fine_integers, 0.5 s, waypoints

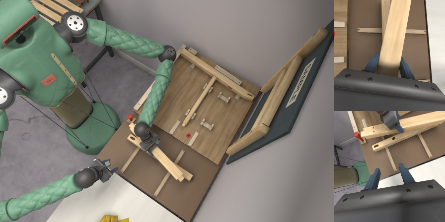R 628 -181 278, 7 54 -84, 99 -13 0, 52. L 750 42 133, 51 -10 -85, -19 -98 0, 52. Base. Camera 930 -182 1525, -18 32 -93, 81 58 4
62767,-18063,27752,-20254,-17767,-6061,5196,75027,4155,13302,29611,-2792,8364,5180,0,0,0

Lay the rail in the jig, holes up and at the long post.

62762,-18115,27728,-20248,-17756,-6069,5196,81106,21822,12051,26866,-9663,7656,4176,6,4,4
